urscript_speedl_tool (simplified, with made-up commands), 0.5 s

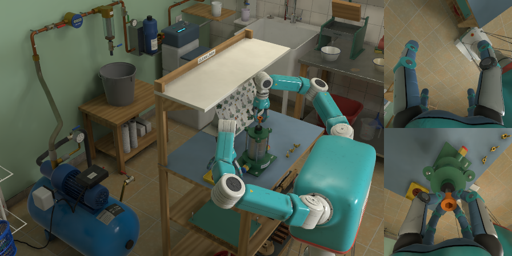R 338 1210 1933, -1 100 0, 68 1 -73, 21, tips 0 -16 123, 18 0 123, 0 18 123, -17 0 123. L 134 1174 1462, 0 100 0, 47 0 88, 126, tips 0 73 123, 73 0 123, 0 -73 123, -73 0 123. Base. Camera 1486, 0 55 84, 100 0 0

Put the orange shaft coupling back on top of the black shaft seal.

right: speedl(in_tool([-0.001, -0.003, 0.016, 0.00, -0.02, 0.13]), a=5)
right: rq_move(242)
right: set_thumb([0.000, 0.000, 0.000])
right: set_index([0.000, 0.000, 0.000])
right: set_middle([0.000, 0.000, 0.000])
right: set_ring([0.000, 0.000, 0.000])
left: speedl(in_tool([0.000, 0.000, 0.000, 0.00, 0.00, 0.00]), a=5)
left: rq_move(0)
left: set_thumb([0.000, 0.000, 0.000])
left: set_index([0.000, 0.000, 0.000])
left: set_middle([0.000, 0.000, 0.000])
left: set_ring([0.000, 0.000, 0.000])
set_base([0.000, 0.000, 0.000])
